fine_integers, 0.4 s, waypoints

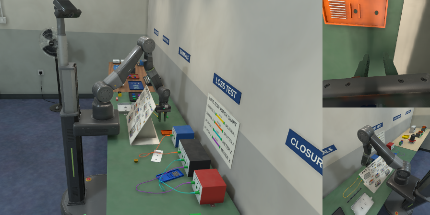R 500 77 68, 0 0 -100, -99 -14 0, 30. Base. Camera 110 -1669 923, 19 90 -39, 98 -18 6
49993,7687,6761,23674,-20636,37,3001,0,0,0

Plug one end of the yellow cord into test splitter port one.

49999,7846,6741,23665,-20630,51,3001,58,10888,30
